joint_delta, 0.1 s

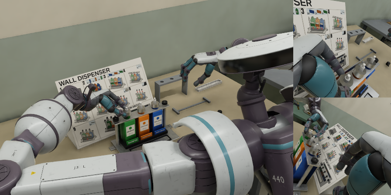R joints 122 71 -83 124 114 -31 -24, 640 -121 1014, 20 43 -88, 36 80 47, 37, tips 21 29 153, 34 86 154, 9 86 155. L joints 121 79 -90 117 132 -42 10, 616 216 967, -33 -69 -64, -90 43 1, 14, tips 22 -34 153, 23 -82 155, 9 -55 81. Torso joints 318. Base. Camera -383 575 1671, 77 -36 -52, -43 -90 -2

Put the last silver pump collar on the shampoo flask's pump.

R500500500499500500500499t500500500 L496493504490514485479486t500494499i500506499m500500500 B500500500
